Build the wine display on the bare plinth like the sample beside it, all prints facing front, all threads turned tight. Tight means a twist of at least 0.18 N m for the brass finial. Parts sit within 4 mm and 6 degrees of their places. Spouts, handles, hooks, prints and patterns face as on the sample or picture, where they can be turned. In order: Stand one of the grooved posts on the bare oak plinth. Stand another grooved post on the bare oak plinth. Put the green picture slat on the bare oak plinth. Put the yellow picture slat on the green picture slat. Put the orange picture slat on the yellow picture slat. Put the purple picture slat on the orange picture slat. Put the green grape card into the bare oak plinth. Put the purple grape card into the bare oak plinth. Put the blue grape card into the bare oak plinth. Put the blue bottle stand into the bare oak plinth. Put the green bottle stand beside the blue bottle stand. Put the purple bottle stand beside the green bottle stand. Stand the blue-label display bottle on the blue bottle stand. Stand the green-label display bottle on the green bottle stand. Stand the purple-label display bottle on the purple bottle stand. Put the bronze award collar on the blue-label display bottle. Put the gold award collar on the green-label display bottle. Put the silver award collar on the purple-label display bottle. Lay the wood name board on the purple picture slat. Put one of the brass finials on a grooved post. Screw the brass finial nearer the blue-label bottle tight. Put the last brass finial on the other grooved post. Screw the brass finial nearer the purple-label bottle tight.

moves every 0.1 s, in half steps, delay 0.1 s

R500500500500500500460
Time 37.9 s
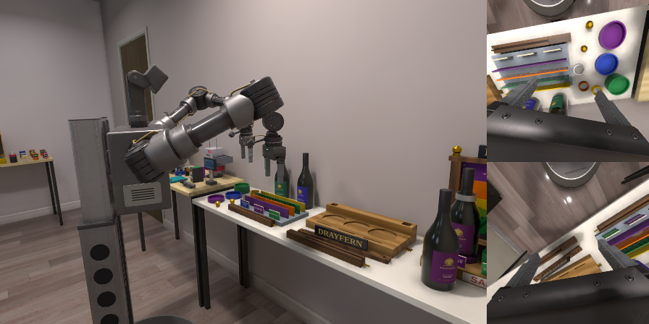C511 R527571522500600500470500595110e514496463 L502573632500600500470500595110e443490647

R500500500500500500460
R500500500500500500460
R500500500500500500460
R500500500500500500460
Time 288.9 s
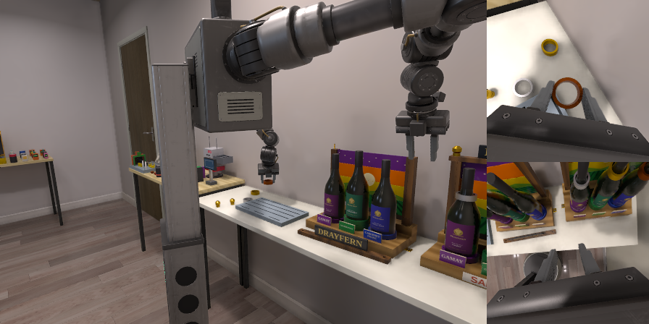C511 R620541445523594525573500431041e591457371 L534605644504582557600500493052e499498631

L561440421500524500500
L561440421501524501500
L561440421500524503500e566478480
L561440421499524501500e574470474
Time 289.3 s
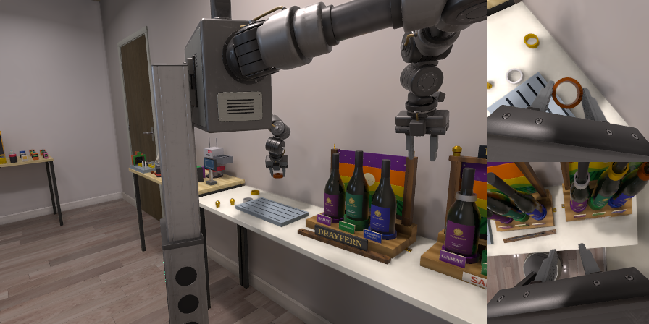C511 R620540445523594525573500431041e591457371 L547592628514582555597500475052e511494628

L562438423500524500500e584458467
L561438421500526500500e596442454
L563438419500526500500e607424439
L561438421501524501500e601424431
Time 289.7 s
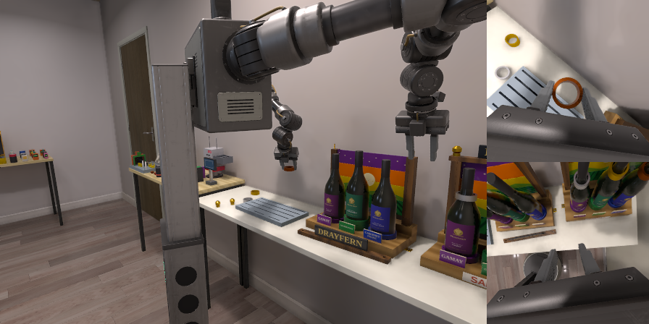C511 R620540446523594525573500431041e591457371 L559579611525582552591499458052e529482620

L560436419501524501500e590424431
L560438419500524500500e575430433
L560440419500524500500e562426429
L560438419500524500500e551432435
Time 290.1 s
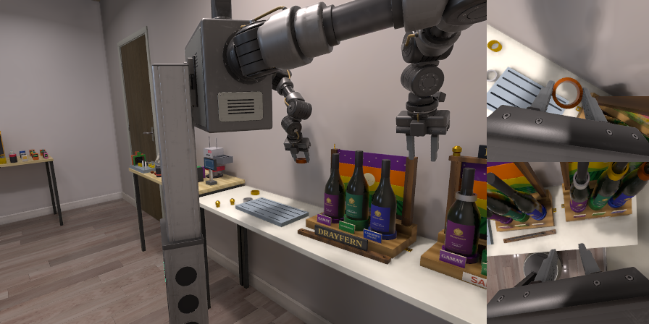C511 R620541445523594525573500431041e591457371 L573565592534582546581500441052e546467605

L559438421500524500500e538440442
L560438419500524500500e528446450
L561438418499524501500e525438441
L560436419500524500500e522426436
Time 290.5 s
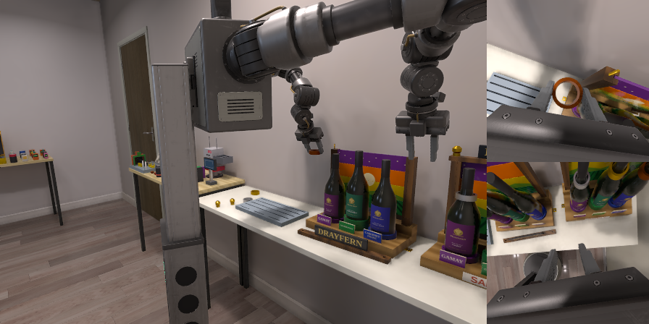C511 R620541445523594525573500431041e591457371 L584553578540582541571500429052e553454592

L560438419500524500500e515436443
L560438419499526499500e509450453
L560446419499526499500
L560454419499524499500
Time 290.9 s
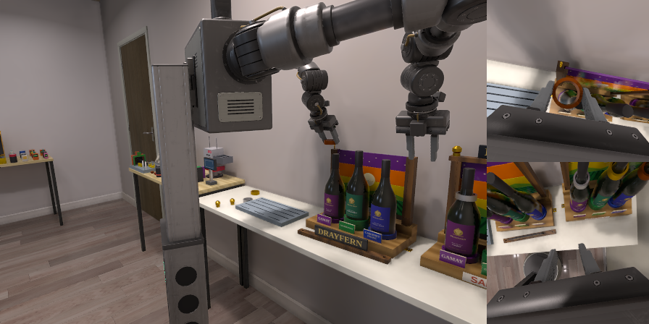C511 R620540445523594525573500431041e591457371 L598540558548582532555500417052e555443582

L564466415500524500500
L565478410500526500500
L565492408500526500500
L565502408499524499500
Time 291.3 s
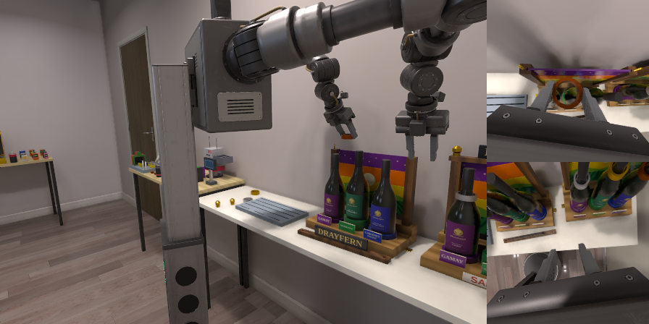C511 R620541445523594525573500431041e591457371 L610536542552582524541501409052e559442572

L567512406499524499500
L568514408499524499500
L565518410500524500500
L561522415500522500500
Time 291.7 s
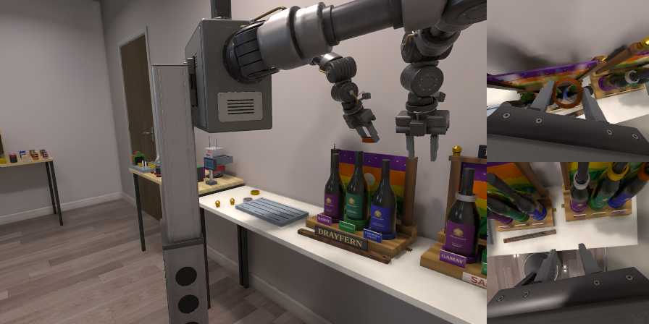C511 R620540445523594525573500431041e591457371 L625539520555583514523501403052e563449559

L546530434499518499500
L529540461500512497500
L514542483
L503538497
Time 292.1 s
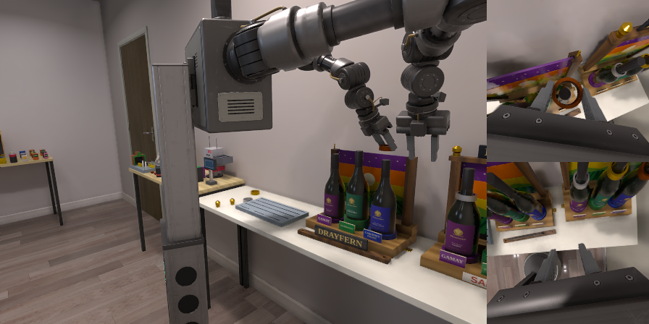C511 R620541445523594525573500431041e591457371 L631546512556582510516500401052e566456551

L499524501
L499512501
hold
hold
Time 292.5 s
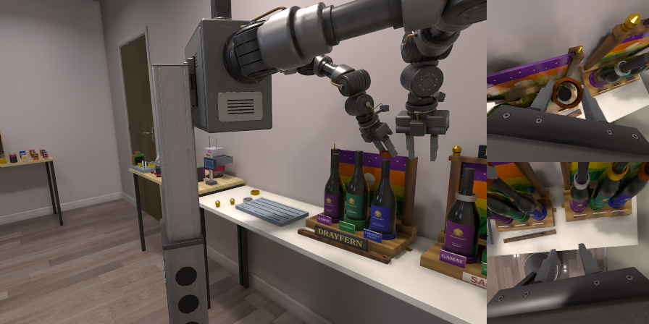C511 R620541445523594525573500431041e591457371 L631549513557582510516500401052e566459551

hold
hold
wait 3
L497512500
L494526503499502501500
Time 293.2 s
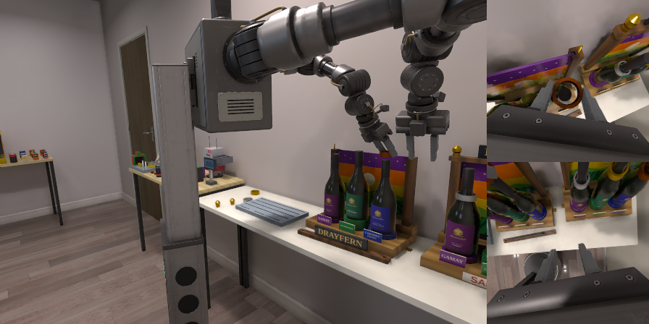C511 R620541445523594525573500431041e591457371 L631550513557582510516500401052e566459551

L494548503
L499566504e506560505
L500576500e504570501
L500574500e501564499
